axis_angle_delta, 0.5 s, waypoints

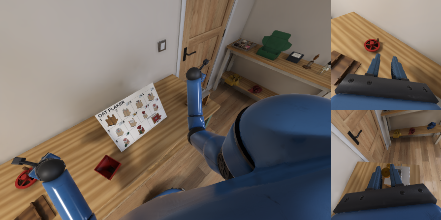R 615 -588 309, 45 -68 -57, -86 -49 -9, 25. L 533 386 215, 61 55 -57, 67 -74 -1, 33. Base. Camera 97 -37 832, 55 -30 -78, -48 -88 0

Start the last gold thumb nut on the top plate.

right position: -5.9 -1.1 -9.2; rotation: -0.43 0.78 -0.45 5.7; gripper: 1.5
left position: 0.0 0.0 0.0
base: 0.0 0.1 0.0
